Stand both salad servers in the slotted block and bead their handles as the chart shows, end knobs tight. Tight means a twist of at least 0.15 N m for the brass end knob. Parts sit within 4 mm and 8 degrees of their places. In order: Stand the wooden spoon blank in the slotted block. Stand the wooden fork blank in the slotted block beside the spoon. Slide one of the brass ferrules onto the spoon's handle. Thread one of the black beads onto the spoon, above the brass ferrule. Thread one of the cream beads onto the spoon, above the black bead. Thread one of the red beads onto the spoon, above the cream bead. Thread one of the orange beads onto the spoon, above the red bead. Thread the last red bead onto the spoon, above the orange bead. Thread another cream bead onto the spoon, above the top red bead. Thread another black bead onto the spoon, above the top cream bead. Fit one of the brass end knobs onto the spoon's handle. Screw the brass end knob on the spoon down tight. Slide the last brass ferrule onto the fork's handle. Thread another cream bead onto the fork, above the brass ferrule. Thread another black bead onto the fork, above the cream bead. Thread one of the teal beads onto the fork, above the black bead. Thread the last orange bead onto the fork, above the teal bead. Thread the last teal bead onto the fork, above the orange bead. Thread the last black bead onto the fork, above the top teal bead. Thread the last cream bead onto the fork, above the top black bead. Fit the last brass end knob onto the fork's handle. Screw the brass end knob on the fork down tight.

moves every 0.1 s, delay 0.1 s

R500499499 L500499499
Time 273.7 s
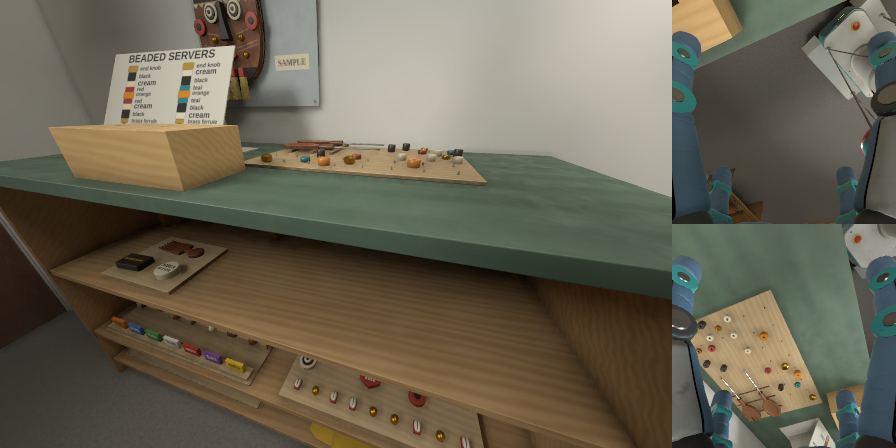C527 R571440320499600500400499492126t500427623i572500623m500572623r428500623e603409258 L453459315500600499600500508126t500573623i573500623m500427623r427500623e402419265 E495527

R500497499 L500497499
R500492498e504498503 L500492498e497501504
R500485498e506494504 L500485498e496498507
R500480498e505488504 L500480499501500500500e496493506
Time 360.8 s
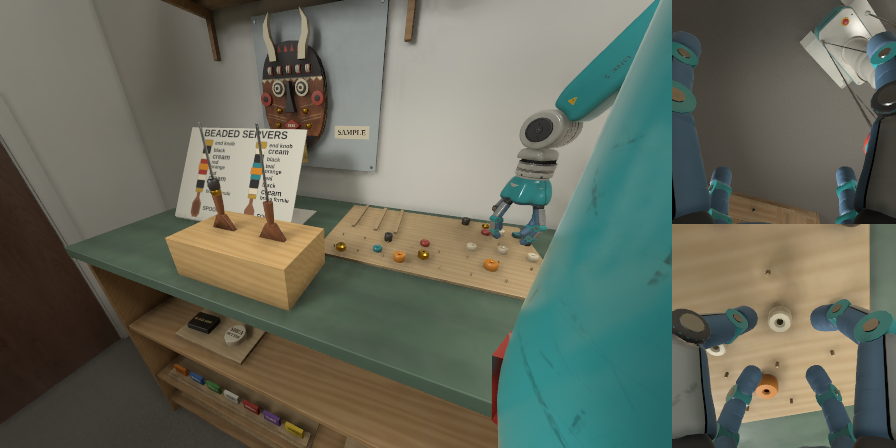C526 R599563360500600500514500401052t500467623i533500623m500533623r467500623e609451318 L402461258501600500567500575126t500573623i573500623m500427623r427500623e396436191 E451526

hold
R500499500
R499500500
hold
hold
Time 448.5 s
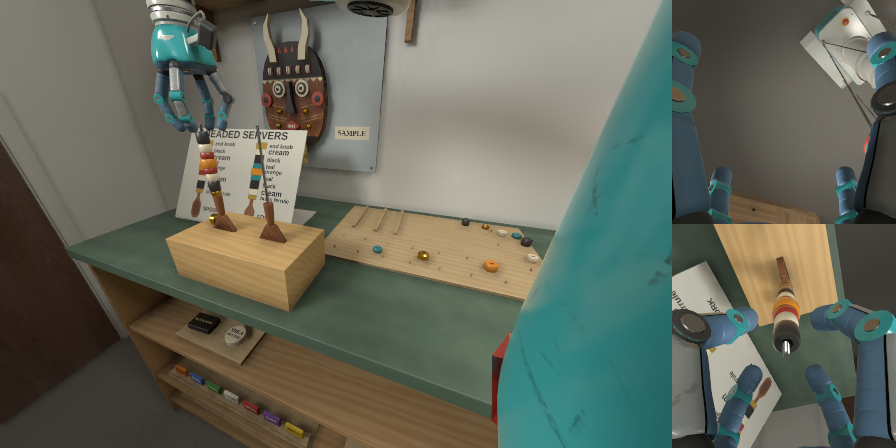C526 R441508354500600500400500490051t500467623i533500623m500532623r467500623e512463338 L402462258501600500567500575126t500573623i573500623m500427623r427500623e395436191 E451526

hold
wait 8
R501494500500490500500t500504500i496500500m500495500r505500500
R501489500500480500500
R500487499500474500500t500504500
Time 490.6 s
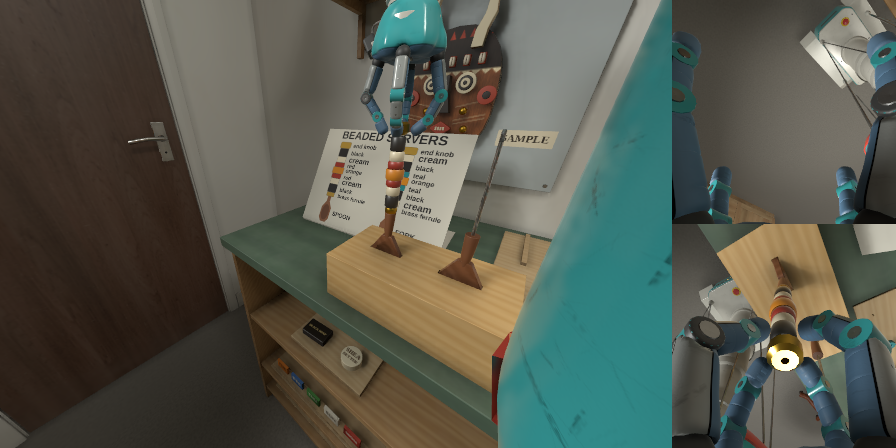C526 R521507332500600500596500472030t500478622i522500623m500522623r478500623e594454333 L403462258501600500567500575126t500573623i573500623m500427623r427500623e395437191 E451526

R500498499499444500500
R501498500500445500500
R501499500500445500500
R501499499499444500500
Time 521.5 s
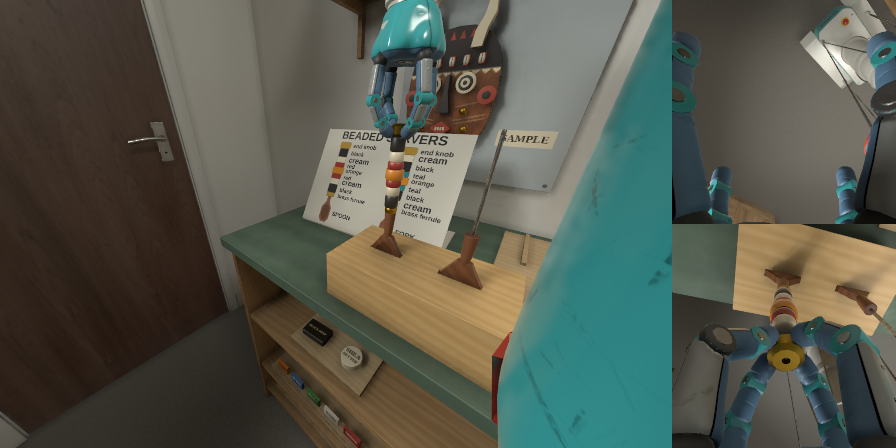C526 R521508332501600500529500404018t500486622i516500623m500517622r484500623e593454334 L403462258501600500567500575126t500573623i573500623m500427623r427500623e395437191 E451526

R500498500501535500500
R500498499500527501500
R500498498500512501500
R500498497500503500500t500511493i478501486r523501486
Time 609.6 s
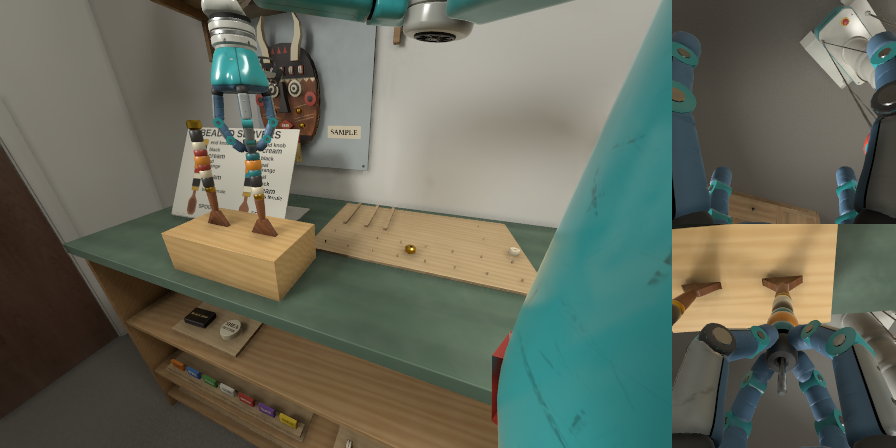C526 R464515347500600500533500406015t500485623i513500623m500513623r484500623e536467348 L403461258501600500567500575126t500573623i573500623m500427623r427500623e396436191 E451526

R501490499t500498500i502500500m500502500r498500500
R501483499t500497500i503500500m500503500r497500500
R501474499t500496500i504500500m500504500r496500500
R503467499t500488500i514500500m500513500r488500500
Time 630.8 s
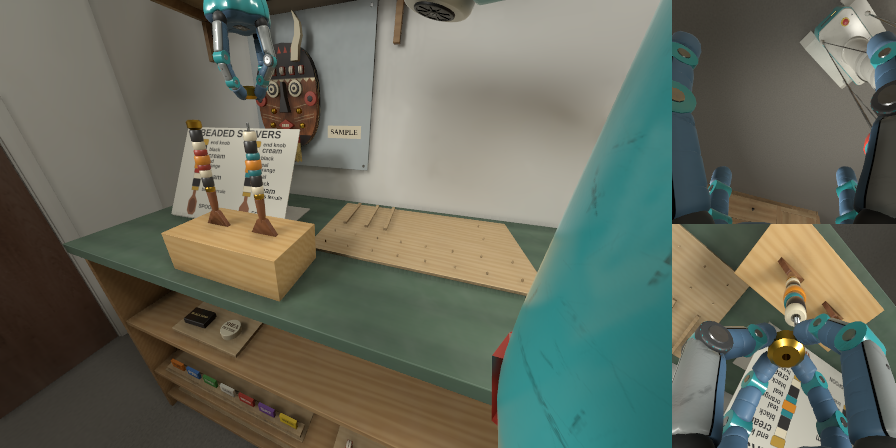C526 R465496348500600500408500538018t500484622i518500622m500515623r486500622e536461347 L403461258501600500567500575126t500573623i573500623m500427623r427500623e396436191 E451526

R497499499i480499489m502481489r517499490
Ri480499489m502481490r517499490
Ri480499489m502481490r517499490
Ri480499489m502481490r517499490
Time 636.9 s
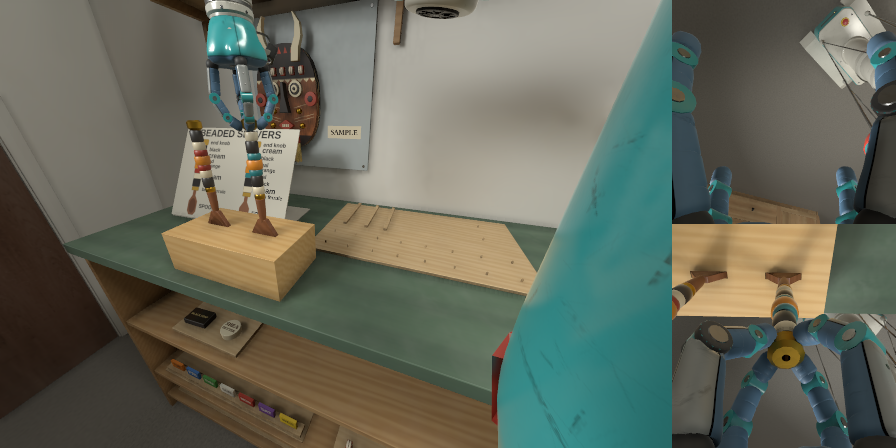C526 R464507348500600500523500403018t500484622i518500622m500515622r486500622e536460347 L403461258501600500567500575126t500573623i573500623m500427623r427500623e396436191 E451526

R502500500500554500500i480498489m503482490r517498491
R502500500500554500500i480498489m503482490r517498491
R501500500500554500500i480498489m503482490r517498491
R501500499501554499500i480498489m503482490r517498491
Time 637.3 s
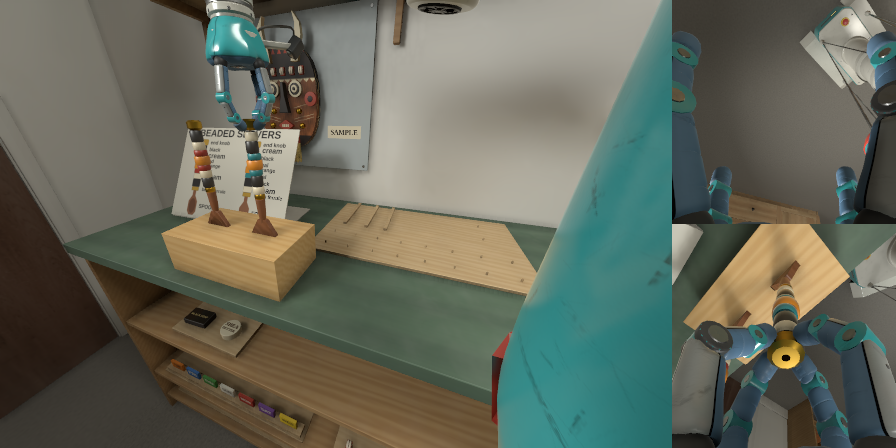C526 R464507348499600500455499411018t500484622i518500622m500515622r486500622e536460347 L403462258501600500567500575126t500573623i573500623m500427623r427500623e396436191 E451526

R501500499501554499500i480498489m503482490r517498491
R501500499500550500500i480498489m503482490r517498491
R501500500500531500500i480498489m503482491r517498491
R501500500500512500500i480498489m503482491r517498491
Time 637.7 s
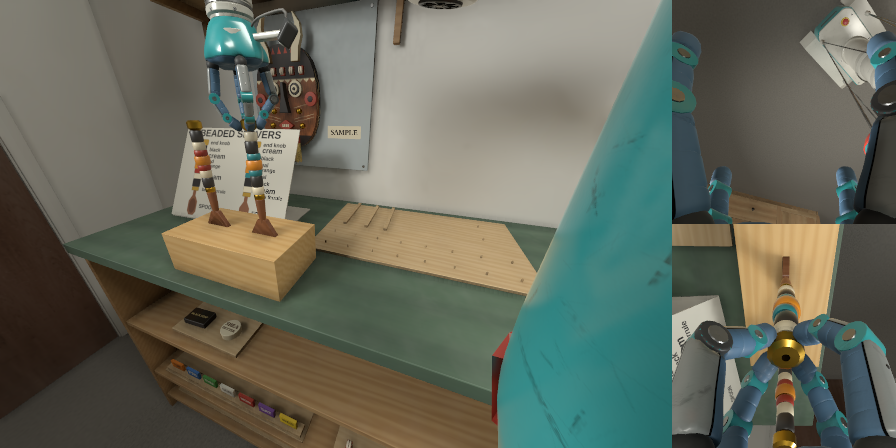C526 R464507348500600500406500467018t500484622i518500622m500515622r486500622e536458346 L403462258501600500567500575126t500573623i573500623m500427623r427500623e396436191 E451526

R501500499i480498489m503482491r517498491
Ri480498489m503482490r517498491
Ri480498489m503482490r517498491
Rt500510495i485498492m502486493r513498493
Rt500504498i494499498m501495498r505499498
Rt500499500i501500500m500501500r499500500
Rt500498500i502500500m500502500r498500500
R501500500500495500500t500497500i503500500m500503500r497500500
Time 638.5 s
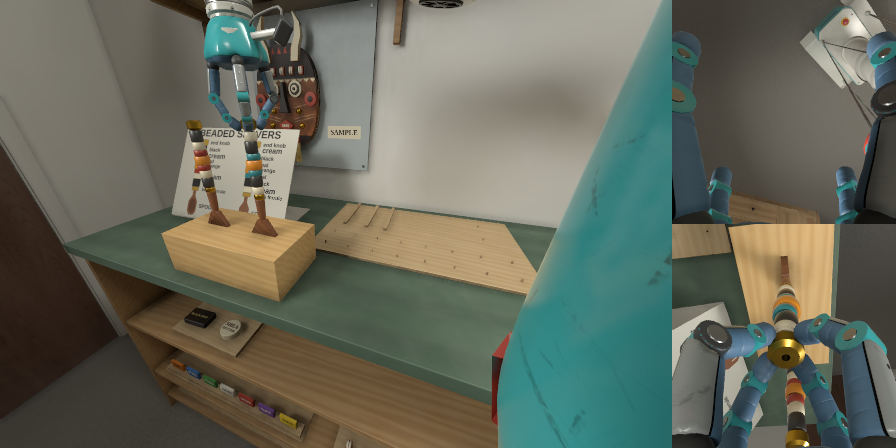C526 R464507348500600500405500469020t500483622i519500622m500516623r485500623e536458346 L403462258501600500567500575126t500573623i573500623m500427623r427500623e396436191 E451526

R501500499500476500500
R501499499500456500500
R501498499500446500500i499500500
R500498499500444500500m500502500r498500500
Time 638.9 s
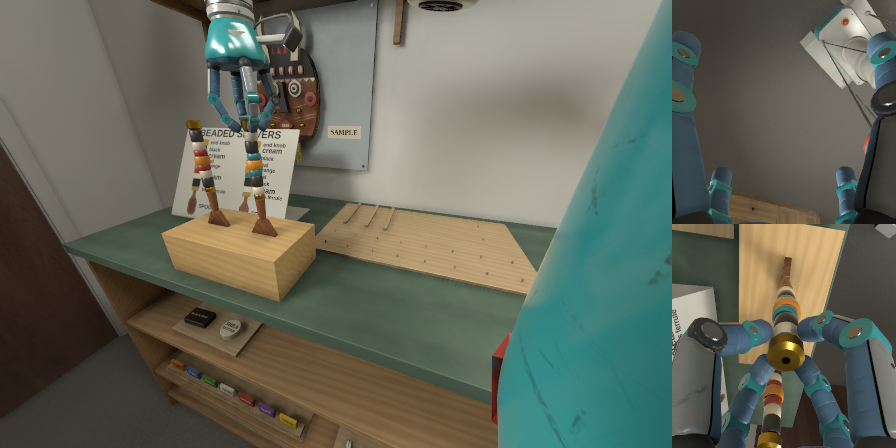C526 R464507348500600500421500439026t500480622i522500622m500519623r482500623e536459346 L403462258501600500567500575126t500573623i573500623m500427623r427500623e396436191 E451526

R500498499500445499500i499500500r497500500
R501499499499444499500r497500500e499501500
R501499500499444500500
R501498500500444500500t500499500
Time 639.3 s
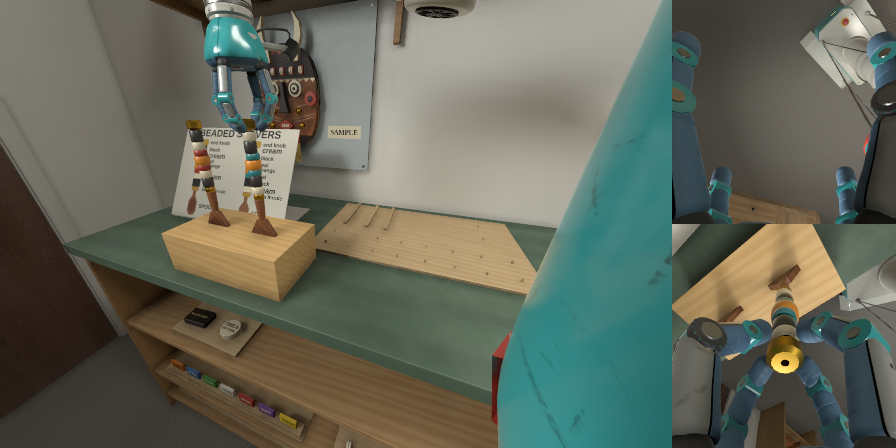C526 R464508348500600500502500400028t500480622i521500622m500521623r480500623e536461347 L403462258501600500567500575126t500573623i573500623m500427623r427500623e396436191 E451526

R501498499500444500500i501500500m500501500r499500500
R501498499499444500500t500498500
R501499499499444500500t500499501i501500501
R501499500500444500500
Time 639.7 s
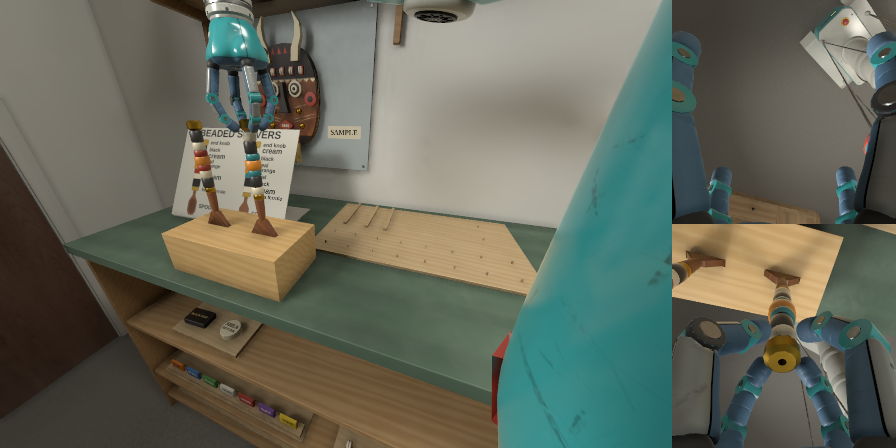C526 R464507348500600500575500434030t500478622i521500622m500522623r479500623e536462347 L403462258501600500567500575126t500573623i573500623m500427623r427500623e396436191 E451526

R501498499500445500500
R501498499500444500500r499500500
R500498499499444500500
R501499500499444500500
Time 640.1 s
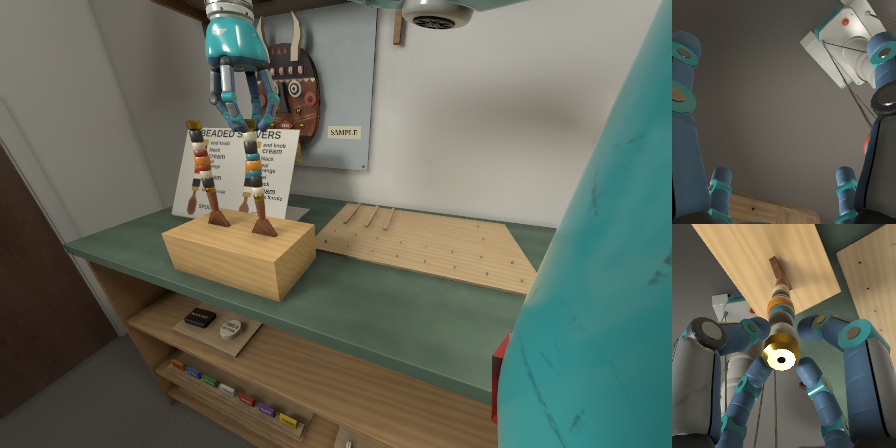C526 R464507348500600500600500500030t500478623i522500623m500522623r478500623e535463347 L403462258501600500567500575126t500573623i573500623m500427623r427500623e396436191 E451526

R501499500500445500500
R501498499500444500500e500499500
R501498498499444500500
R501498499499444500500
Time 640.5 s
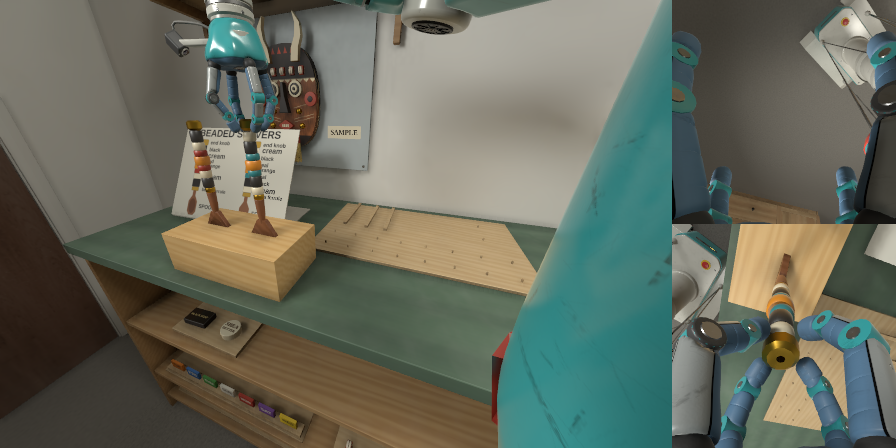C526 R464508348500600500567500574030t500478623i522500623m500522623r478500623e535464347 L403462258501600500567500575126t500573623i573500623m500427623r427500623e396436191 E451526

R501499500500444500500
R500499500500444500500
R500498499500444500500
R501498499500445500500
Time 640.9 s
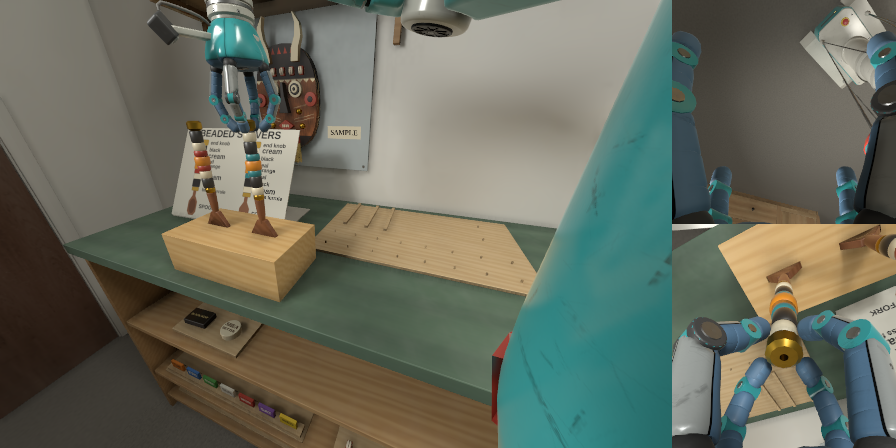C526 R464508348500600500490500599030t500478623i522500623m500522623r478500623e535465347 L403462258501600500567500575126t500573623i573500623m500427623r427500623e395436191 E451526

R501499499500445499500
R501499499499444499500
R500498499499444500500
R501498500500448500500
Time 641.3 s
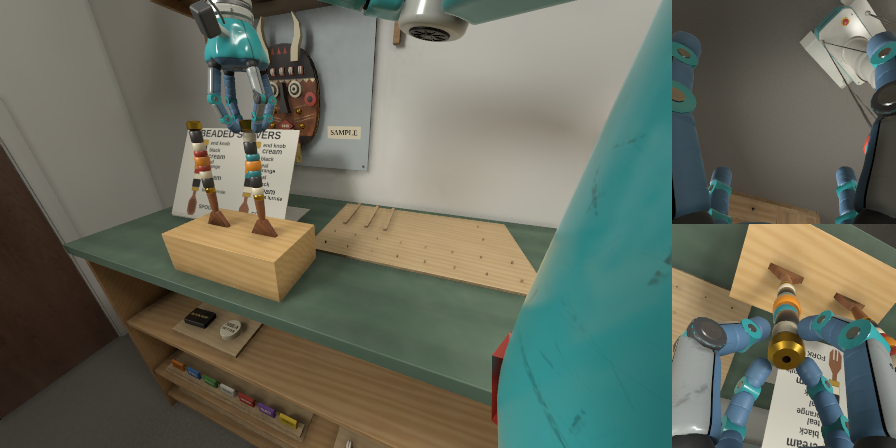C526 R464508348500600500420500560030t500478623i522500623m500522623r478500623e535467347 L403462258501600500567500575126t500573623i573500623m500427623r427500623e395436191 E451526

R501499500500467500500
R501499499
R501498499500498500500
R501498499
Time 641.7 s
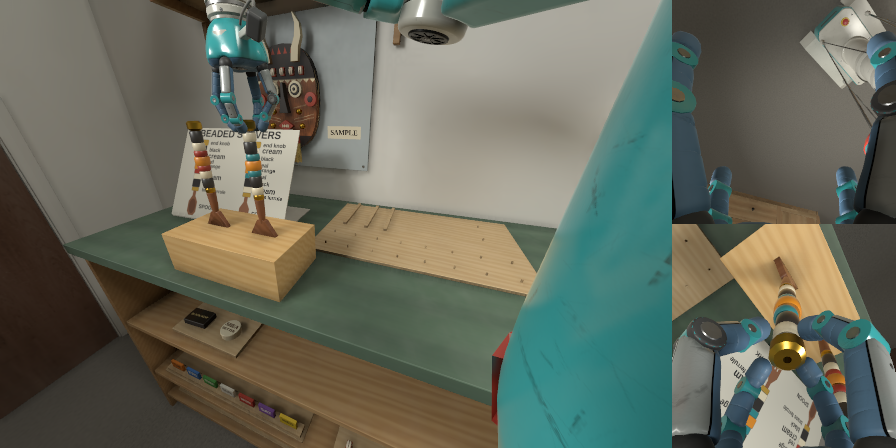C526 R464507348500600500401500514030t500478623i522500623m500522623r478500623e535467347 L403462258501600500567500575126t500573623i573500623m500427623r427500623e396436191 E451526

Rt500504500i495500500m500496500r503500500
Rt500505500r504500500
R500499499500501500500t500505500i494500500m500496500
Rt500505500i494500500m500495500r504500500
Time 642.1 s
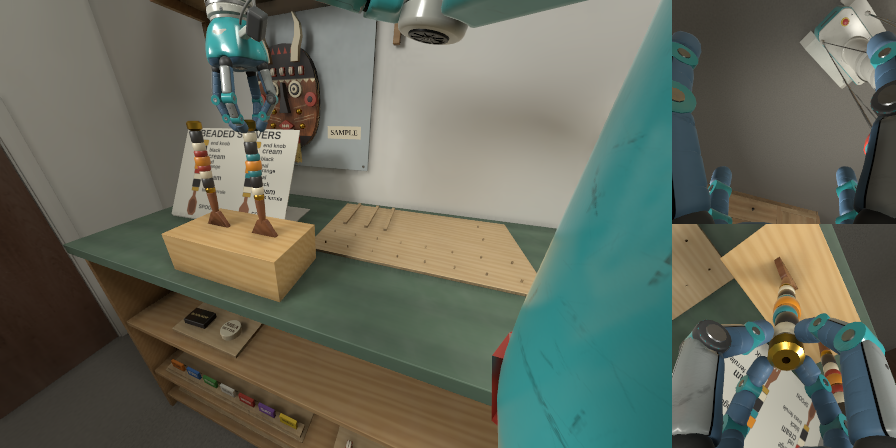C526 R464507348500600500401500514024t500482623i518500624m500519623r480500623e535467347 L403462258501600500567500575126t500573623i573500623m500427623r427500623e395436191 E451526

R501498500500504500500t500505500i494500500m500495500r504500500
R501498500500523500500t500500499i499500499m500501500r505500500
R501499500501543500500t500506497i491500495m500492496r507500497
R501499499501553500500t500511494i482500490m500483491r514500492
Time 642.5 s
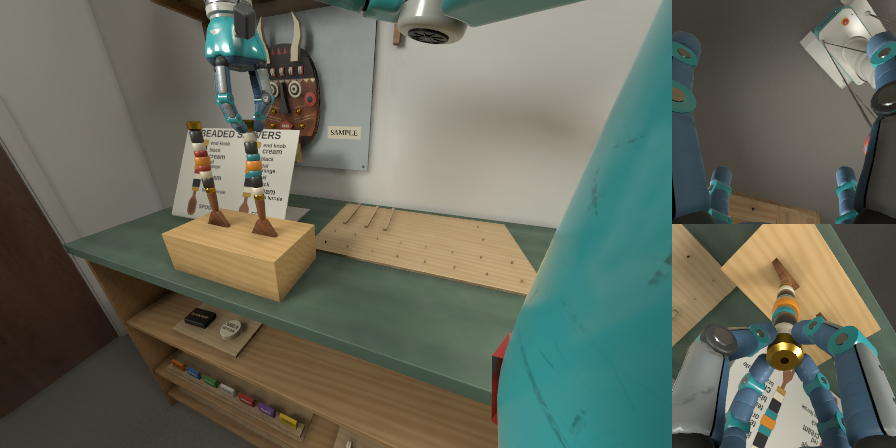C526 R464507348500600500411500546021t500484623i517500624m500518623r483500624e535467347 L403462258501600500567500575126t500573623i573500623m500427623r427500623e395436191 E451526

R501499499501555501500t500514493i479500488m500480489r517500490e503496500
R501498500500556501500t500510495i483500492m500485493r513500493
R501498500500556500500
R501498500501556500500t500511494i482500490m500483491r515500492
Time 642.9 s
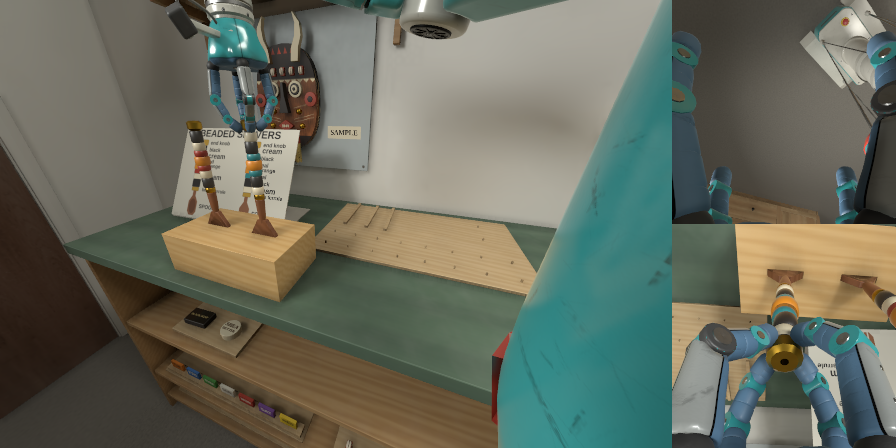C526 R464508348500600500463500593018t500485623i516500623m500517623r483500622e535466347 L403462258501600500567500575126t500573623i573500623m500427623r427500623e396436191 E451526

R501498500501556500500t500513493i480500488m500481490r517500491
R502498500501556501500t500514492i478500487m500479488r519500489
R502498500501556500500
R502498500501556500500
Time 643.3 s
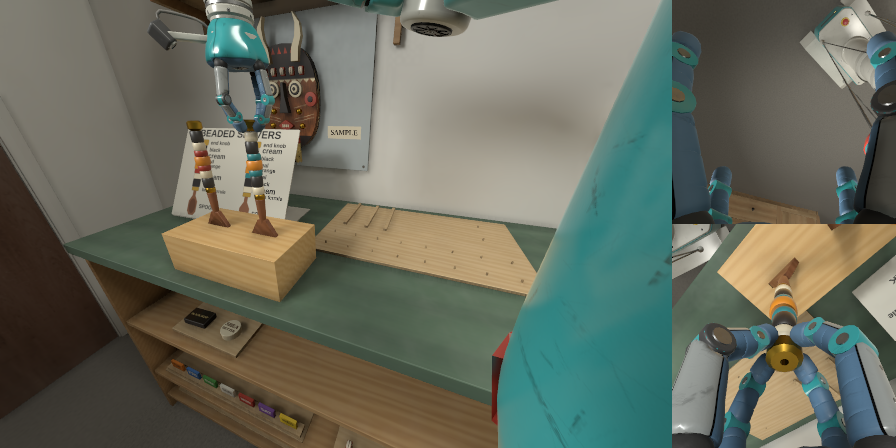C526 R464508348500600500553500585018t500485623i515500623m500517623r484500622e535465347 L403462258501600500567500575126t500573623i573500623m500427623r427500623e396436191 E451526

R501498500501556500500
R501498499501556501500e500493499
R501498499500556501500
R501498499500556500500t500512494i481500490m501483491r515500492
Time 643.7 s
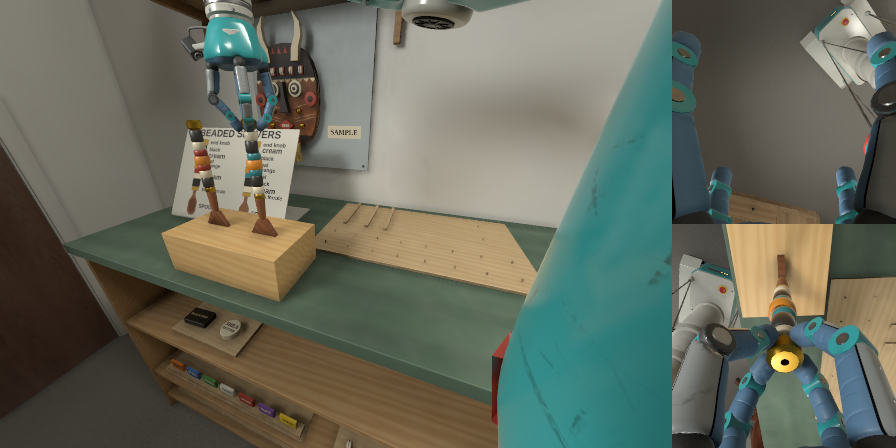C526 R464507348500600500598500517018t500485623i515500623m500517623r484500622e536463347 L402461258501600500567500575126t500573623i573500623m500427623r427500623e396436191 E451526

R501498500501556500500t500509496i484500492m501486493r512500494
R501498499501556500500
R501498499501556500500t500510495m501485493
R501498499500556500500r513500494
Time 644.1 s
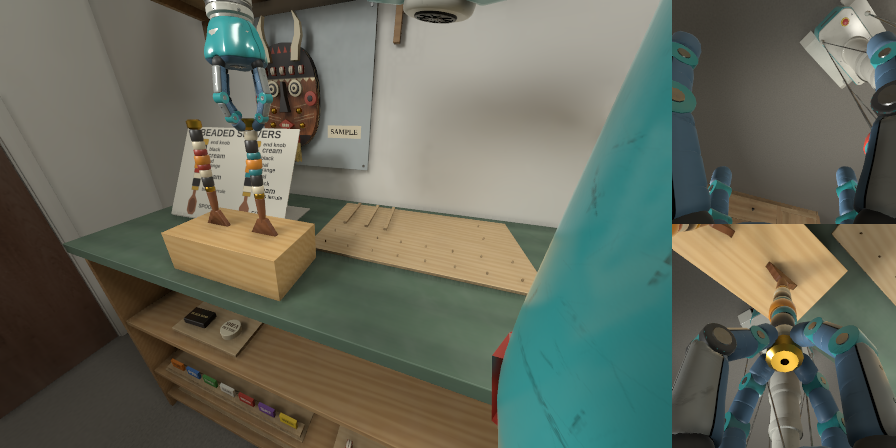C526 R464507348500600500585500447018t500485623i515500623m500517623r483500622e536462347 L403461258501600500567500575126t500573623i573500623m500427623r427500623e396436191 E451526

R501498499500556501500
R501498500501556500500
R501498499501556500500
R500498499501555500500
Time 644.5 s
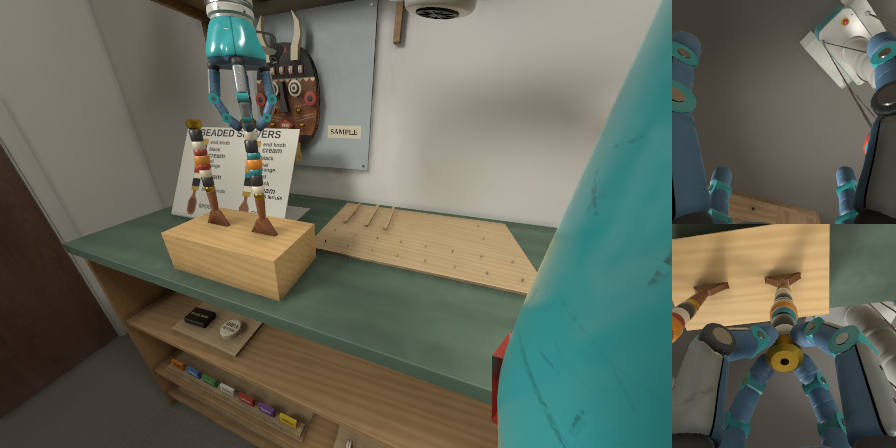C526 R464507348500600500518500402018t500485623i515500623m500517623r483500622e536461347 L403461258501600500567500575126t500573623i573500623m500427623r427500623e396436191 E451526

R501498499501556500500
R501498499500556500500
R501498499500556501500
R501498500501556501500
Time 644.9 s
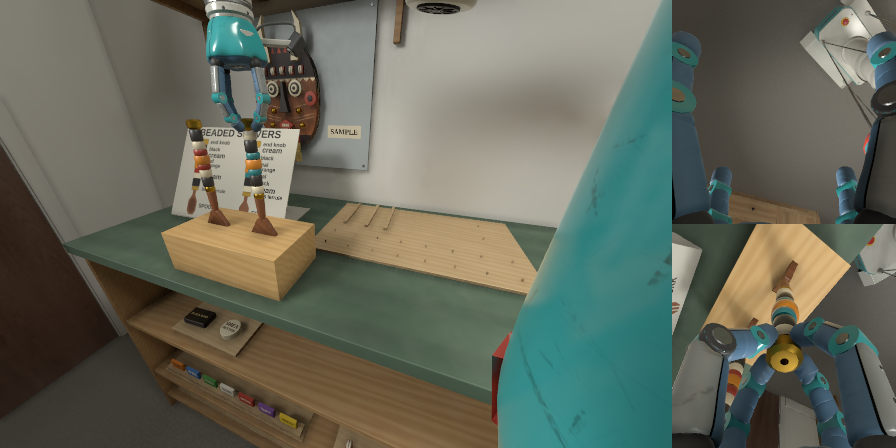C526 R464507348500600500440500420018t500485623i515500623m500517623r483500622e536460346 L403461258501600500567500575126t500573623i573500623m500427623r427500623e396436191 E451526

R501498499501552500500
R501498499500533500500e500494499
hold
R501498500500502500500
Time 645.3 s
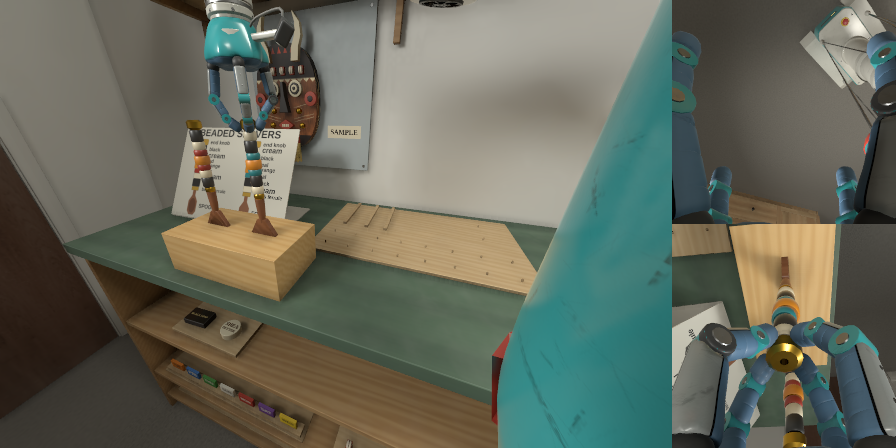C526 R464507348500600500405500469018t500485623i515500623m500517623r483500622e536458346 L403462258501600500567500575126t500573623i573500623m500427623r427500623e396436191 E451526

hold
Rt500507496i488500494m501489494r510500495
Rt500503499i496500499m500496499r503500499
Rt500499500i501500500m500501500r499500500
Rt500498500i502500500m500502500r498500500
R501499499500496500500t500497500i503500500m500503500r497500500
R501499499500477500500t500496500i504500500m500504500r496500500
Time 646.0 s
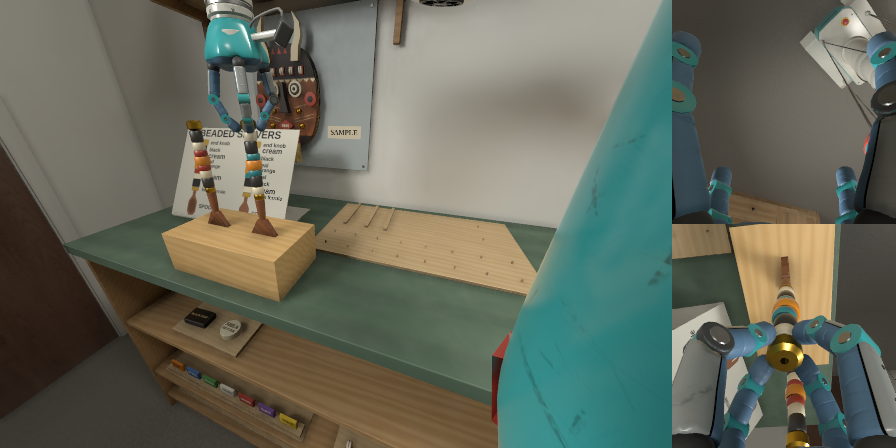C526 R464507348500600500405500468023t500483623i518500624m500519623r481500623e536458346 L403462258501600500567500575126t500573623i573500623m500427623r427500623e396436191 E451526

R501499499500456500500m500503500r497500500
R501499499500446500500t500497500i504500499r499500500
R500498499500444500500r499500500
R500498499500444500500
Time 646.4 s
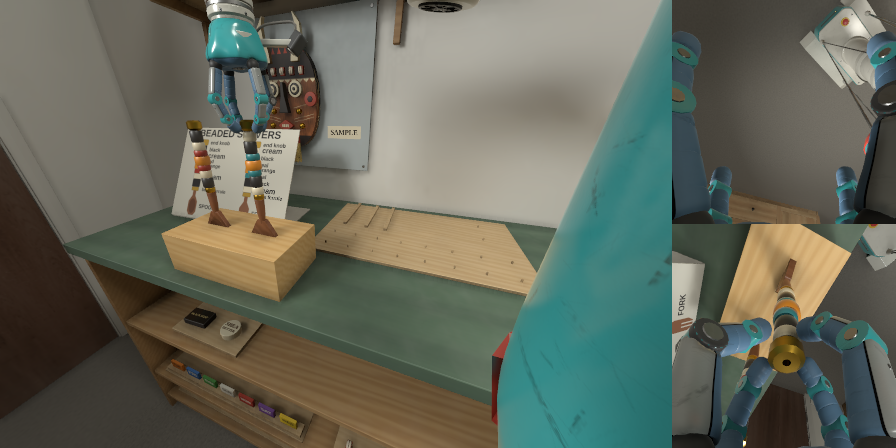C526 R464507348500600500452500412030t500479623i522500623m500522623r478500623e536460346 L403462258501600500567500575126t500573623i573500623m500427623r427500623e396436191 E451526

R501498499499445499500i501500500
R501499499499445499500
R501499500500444500500
R501498500500444501500
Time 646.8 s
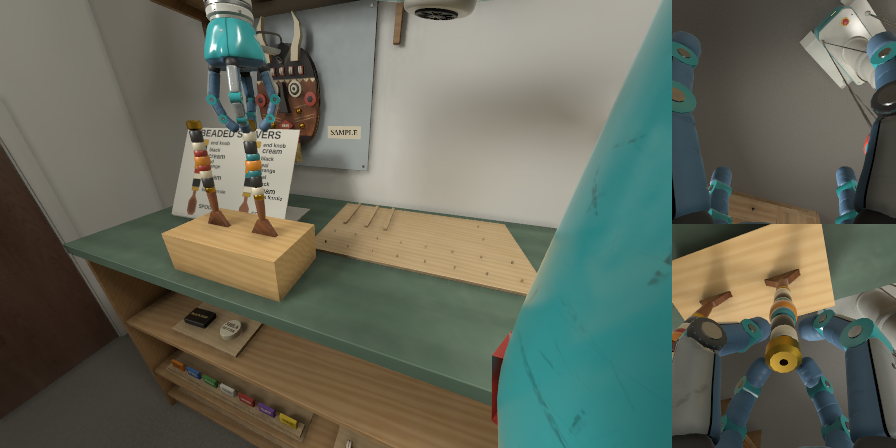C526 R464508348500600500522499402030t500478623i523500623m500522623r478500623e535461347 L403462258501600500567500575126t500573623i573500623m500427623r427500623e396436191 E451526

R501498499500444500500
R501499499500444500500
R501499499499445500500
R501498500499445500500
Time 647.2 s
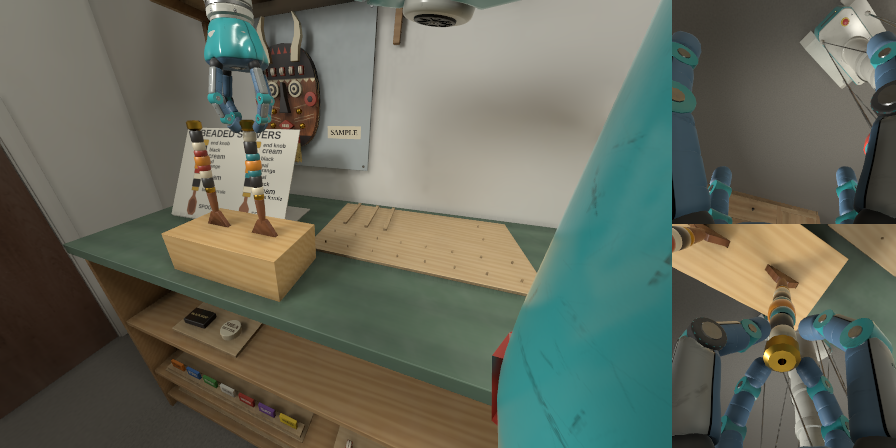C526 R464508348500600500591500459030t500478623i523500623m500522623r478500623e536463347 L403462258501600500567500575126t500573623i573500623m500427623r427500623e396436191 E451526

R501498499500444500500
R501499499500444500500e499499500
R500499499500444500500
R500498500500444500500
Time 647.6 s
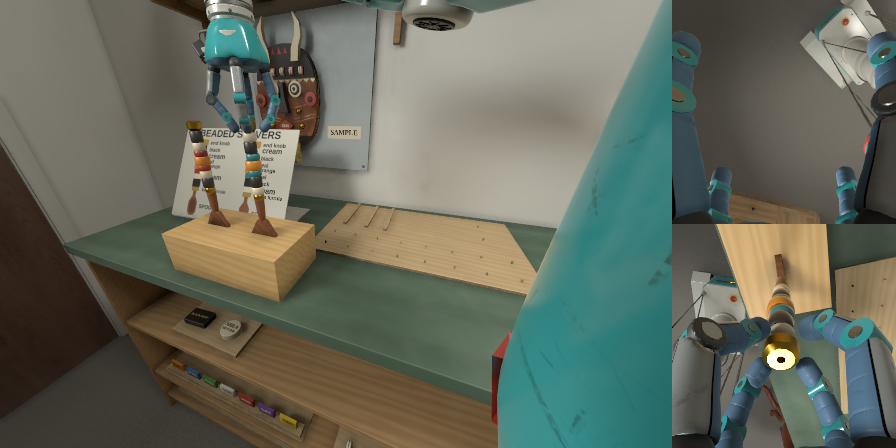C526 R464508348500600500595500531030t500478623i523500623m500522623r478500623e536464347 L403462258501600500567500575126t500573623i573500623m500427623r427500623e396436191 E451526

R501499499500444499500
R501498499499444500500
R501498499499444500500
R501499500500445500500
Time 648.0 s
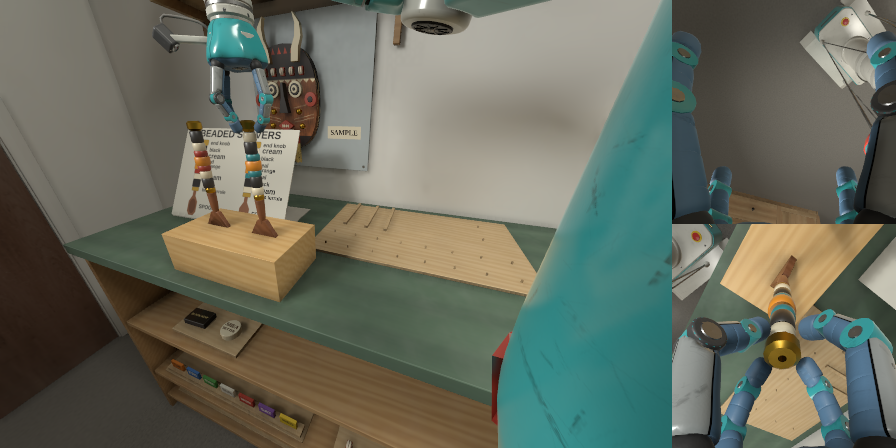C526 R464508348500600500541500591030t500478623i523500623m500522623r478500623e535465347 L403462258501600500567500575126t500573623i573500623m500427623r427500623e396436191 E451526

R501499499500444500500
R500498499499444499500
R500498499499444499500
R501499499500444500500
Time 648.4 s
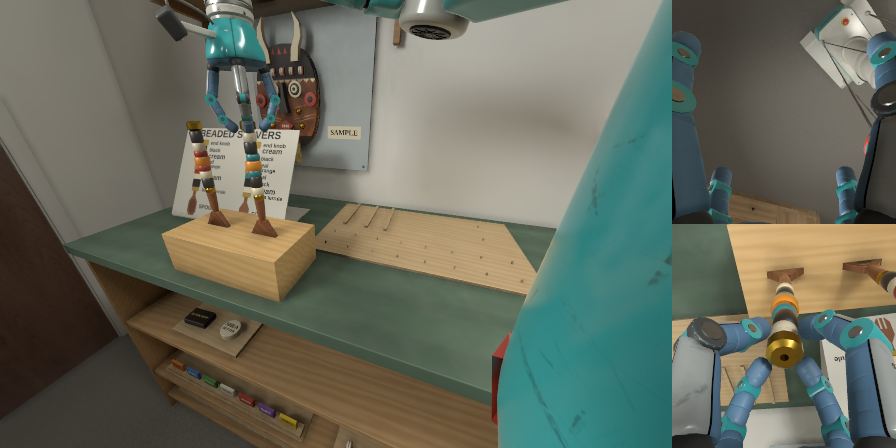C526 R464508348500600500451501587030t500478623i523500623m500522623r478500623e535466347 L403462258501600500567500575126t500573623i573500623m500427623r427500623e395436191 E451526

R501499500500444500500
R501498500499445500500
R501498499499449500500
R501499499500468500500
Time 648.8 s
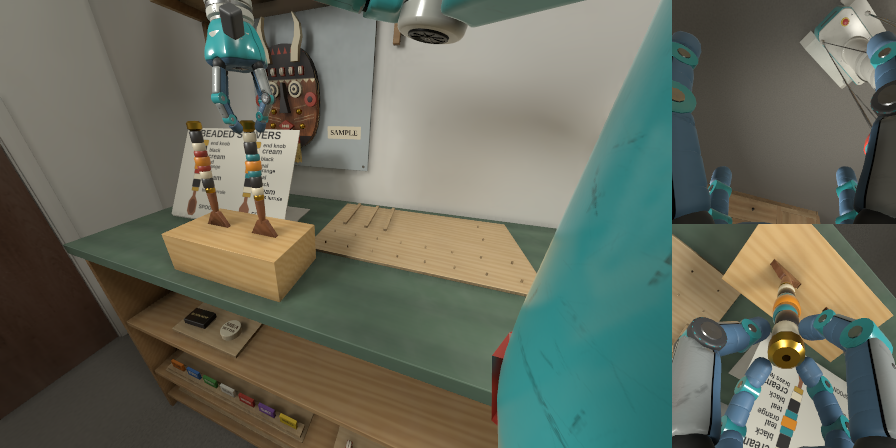C526 R464508348500600500403500525030t500478623i523500623m500522623r478500623e535467347 L403462258501600500567500575126t500573623i573500623m500427623r427500623e396436191 E451526

R501499499500488500500
hold
R501498500500500500500
hold
Rt500504500i496500500m500496500r503500500
Rt500505500i495500500m500495500r504500500
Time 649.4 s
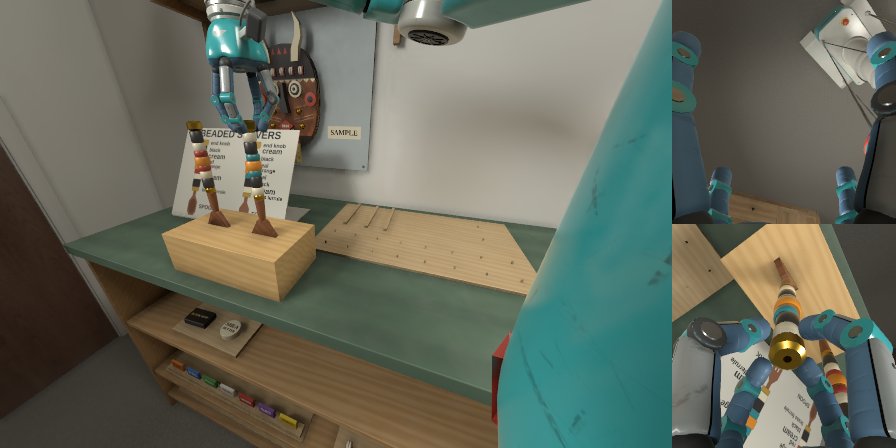C526 R464508348500600500401500515030t500478623i523500623m500522623r478500623e535468347 L403462258501600500567500575126t500573623i573500623m500427623r427500623e395436191 E451526

Rt500505500i495500500m500495500
R500499499t500505500i495500500m500495500r504500500
R500499499500504500500t500505500i495500500m500495500r504500500
R501499499501523500500t500500499i499500500m500499500r504500501
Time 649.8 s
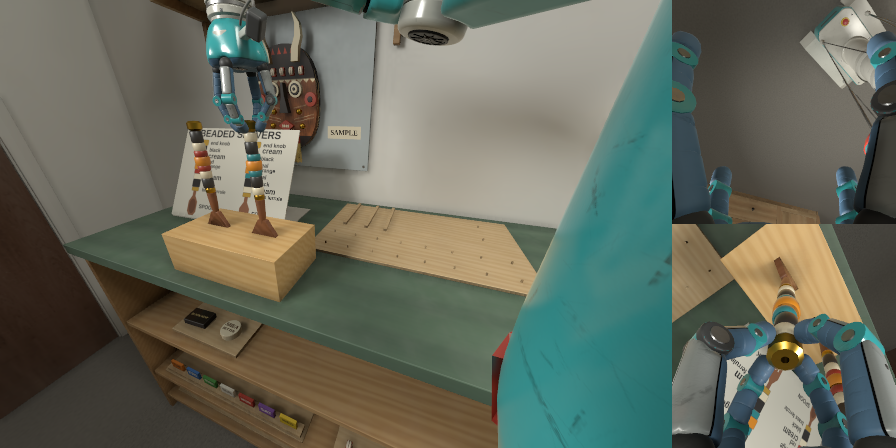C526 R464508348500600500401500515021t500483623i518500623m500518624r482500623e535468347 L403462258501600500567500575126t500573623i573500623m500427623r427500623e395436191 E451526

R501499499501543500500t500500499r505500500
R501499499501553500500t500506497i493500497m500492496r505500497e501494499
R501499499500556501500t500512495i484500493m500484492r512500493
R501498500500556501500t500517492i477500487m500477487r519500488
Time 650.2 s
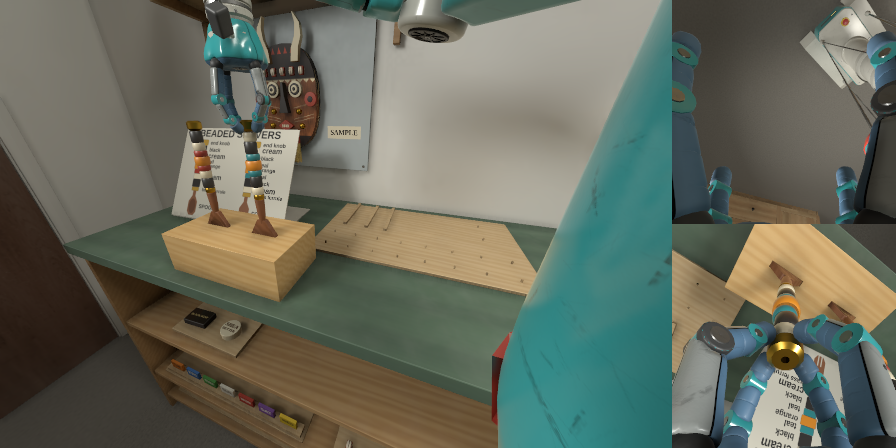C526 R464507348500600500422500563020t500484623i518500624m500518624r484500624e535466347 L402461258501600500567500575126t500573623i573500623m500427623r427500623e396436191 E451526

R501498500501556500500i477500487m500477487r520500488
R501498499501556500500
R501498499501556501500r519500489
R501498500501556501500
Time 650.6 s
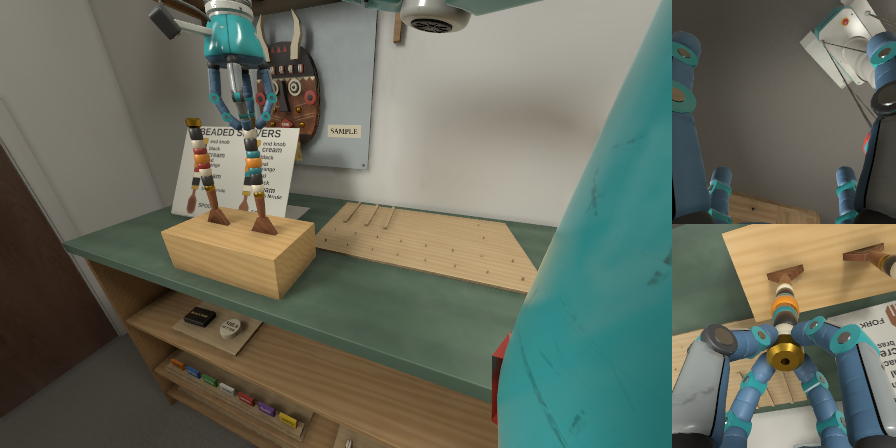C526 R464507348500600500494500600017t500485623i516500623m500516623r485500622e535464347 L403461258501600500567500575126t500573623i573500623m500427623r427500623e396436191 E451526

R501498500500556500500
R501498500500556500500
R501498500501556500500
R501498500501556500500
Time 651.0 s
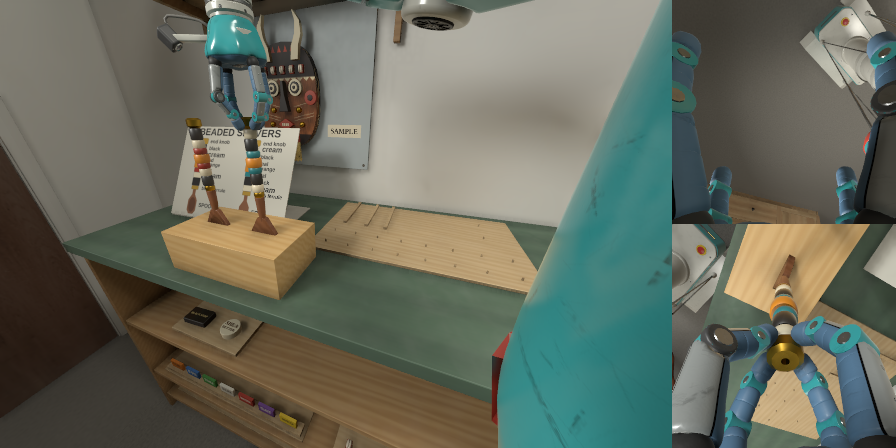C526 R464507348500600499577500564017t500485623i516500623m500516623r485500622e535463347 L403461258501600500567500575126t500573623i573500623m500427623r427500623e396436191 E451526

R501498500501556500500
R502498500501556500500
R502498499501556500500
R502498499501556500500
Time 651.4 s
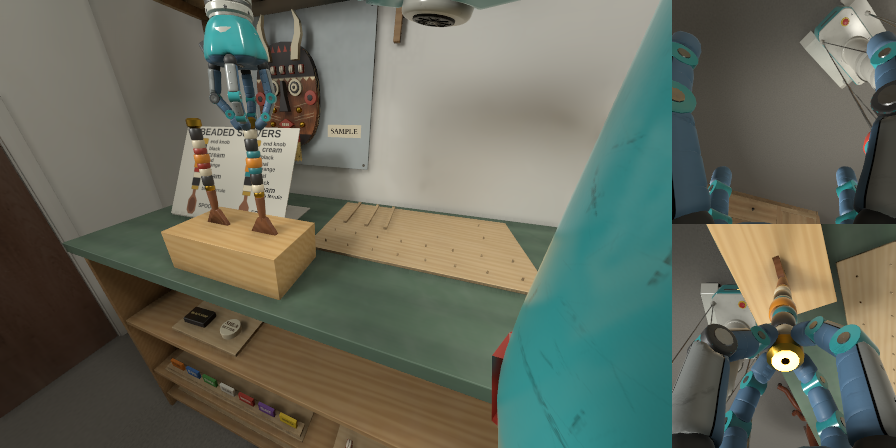C526 R464507348500600500600500496017t500485623i516500623m500516623r485500622e535463347 L403461258501600500567500575126t500573623i573500623m500427623r427500623e396436191 E451526

R501498500501555500500
R501498500501555500500
R501498499500556501500
R501498499500556501500e502494500
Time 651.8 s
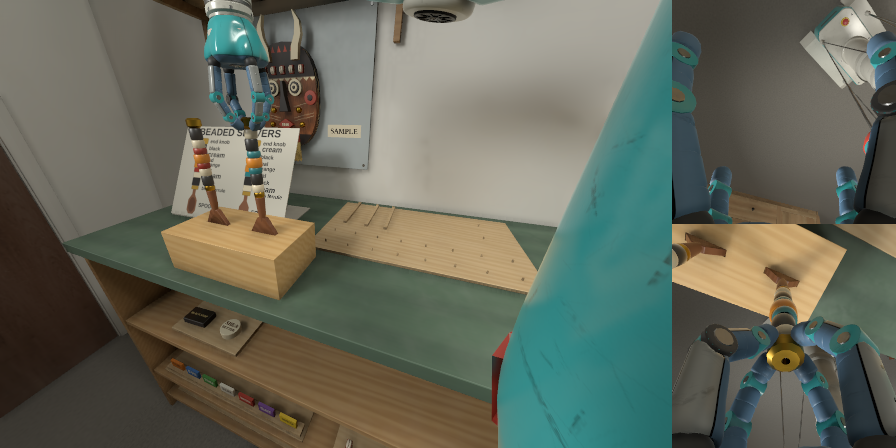C526 R464507348500600500565500424017t500485623i516500623m500516623r485500622e535461347 L403461258501600500567500575126t500573623i573500623m500427623r427500623e396436191 E451526

R501498499501556500500
R501498499501556500500
R501498499500556500500
R501498499500556500500
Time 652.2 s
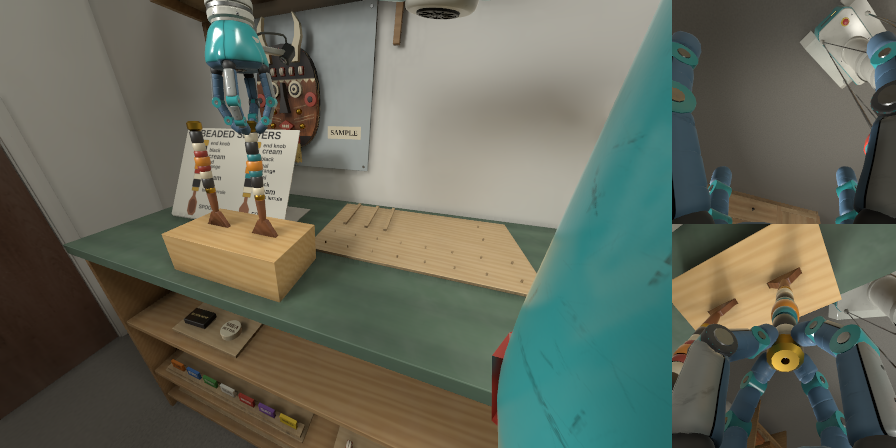C526 R464508348500600500487500401017t500485623i516500623m500516623r485500622e536461347 L403462258501600500567500575126t500573623i573500623m500427623r427500623e396436191 E451526

R500498499501555500500
R500498499501556500500
R501498499500552500500
R501498499500533500500
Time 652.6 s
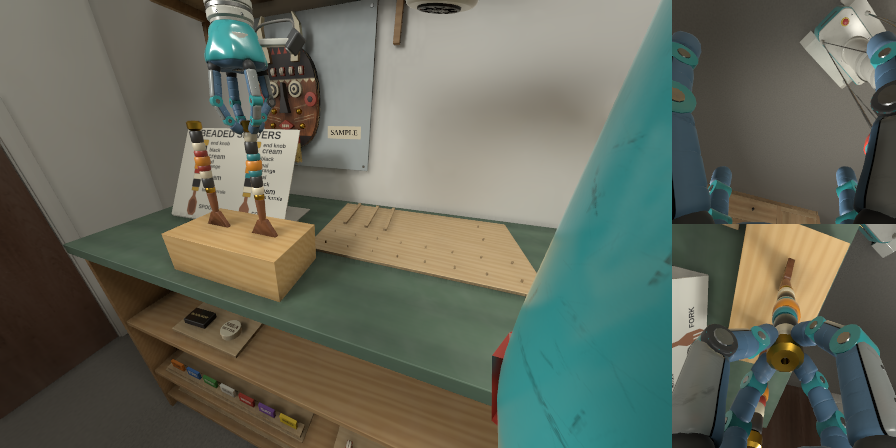C526 R464508348500600500413500451017t500485623i516500623m500516623r485500622e536459346 L403462258501600500567500575126t500573623i573500623m500427623r427500623e396436191 E451526

hold
R501497499500502501500
Rm501478488
R501498500
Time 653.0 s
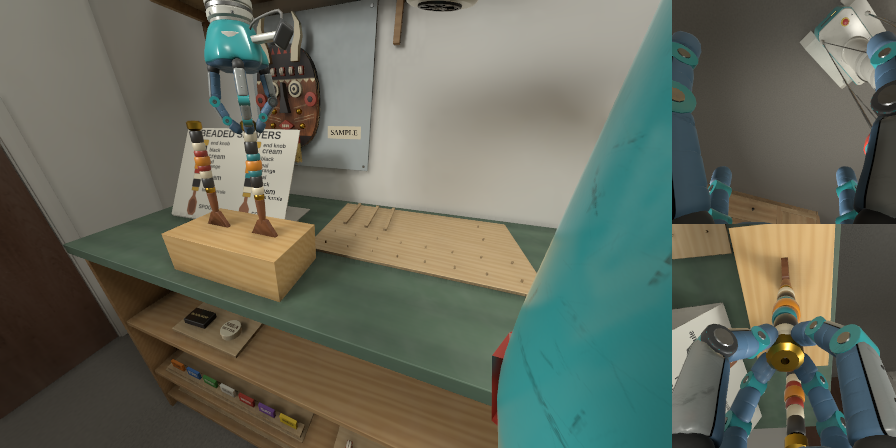C526 R464508348500600500405500469017t500485623i516500623m500516623r485500622e536459346 L403462258501600500567500575126t500573623i573500623m500427623r427500623e396436191 E451526

Rm501478488
Rm501478488
Rt500513493i481500489m501481490r516500491
Rt500506498i492500497m501492497r507500497
Rt500499500i501500500m500501500r499500500
Rt500498500i502500500m500502500r498500500
R501498499500499500500t500497500i503500500m500503500r497500500
R501498499500481500500t500496499i503500499m500503499r496500499
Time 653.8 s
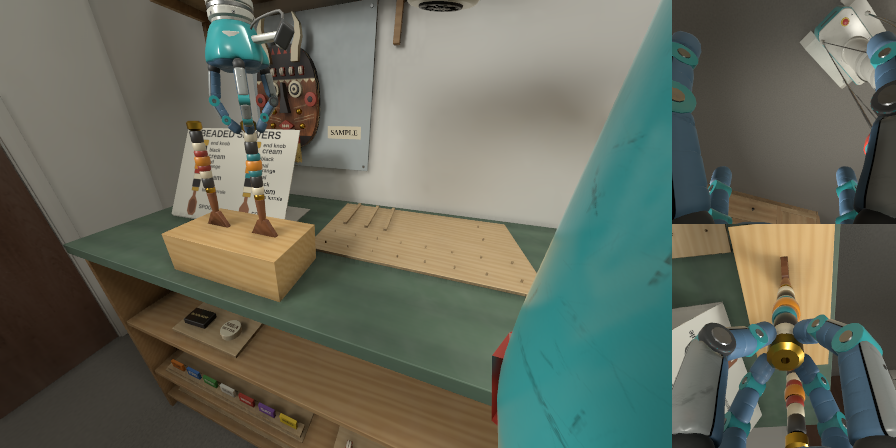C526 R464508348500600500405500469022t500483624i518500624m500519624r483500623e536459346 L403462258501600500567500575126t500573623i573500623m500427623r427500623e395436191 E451526

R501498499500459500500t500495499i504500499m500504499r495500500
R501499499500448499500t500496500i503500500r497500501
R500499499500445499500m500502500r498500501
R500499499500444500500
